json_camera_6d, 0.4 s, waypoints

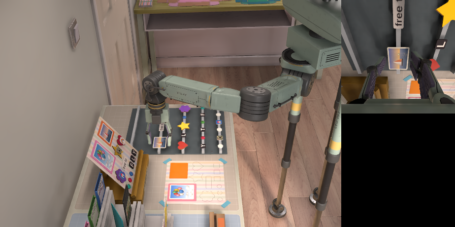R -43 99 1551, 5 85 53, 100 -1 -8, 61. Base. Camera 1031, -6 -80 -60
{"arm": {"position": [-0.043, 0.099, 1.551], "rotation": [0.062, -0.529, 0.846, 0.997, -0.010, -0.079], "gripper": 0.061}, "base": [0.000, 0.000, 0.000]}

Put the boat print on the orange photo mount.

{"arm": {"position": [-0.042, 0.099, 1.551], "rotation": [0.062, -0.530, 0.846, 0.997, -0.010, -0.079], "gripper": 0.048}, "base": [0.000, 0.000, 0.000]}
